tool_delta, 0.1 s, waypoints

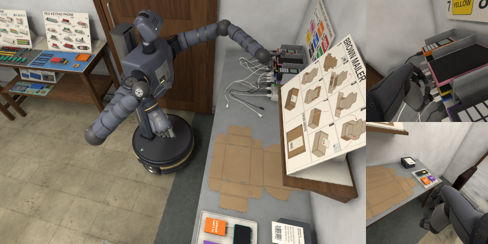R -94 764 573, 32 94 10, 30 0 -95, 13, tips 17 28 106, 17 67 108, 6 43 74, -10 40 66, -22 39 60. L 497 897 1148, 38 93 2, -21 10 -97, 2, tips 17 -34 106, 18 -57 109, 6 -45 62, -10 -43 55, -22 -42 50. Base. Camera 1804, -5 77 63, 100 6 0

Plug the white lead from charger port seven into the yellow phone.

R500500500500500500501t500499500i500501499m500500499r500500500l500500500 L500500499502499495498t502489494i503512492m500500501r500500500l500500500
